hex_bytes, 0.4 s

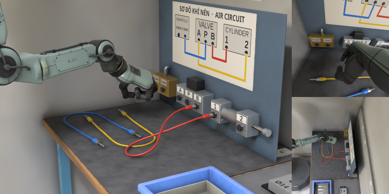R -33 473 1541, -4 89 46, 100 0 9, 10, tips 22 36 128, 23 77 130, 8 52 90, -13 48 80. Base. Camera 556, 0 29 96, 100 2 0

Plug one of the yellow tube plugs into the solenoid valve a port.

80F6DA9C09A48044E7E96800800800800800800800800800800800800800800800
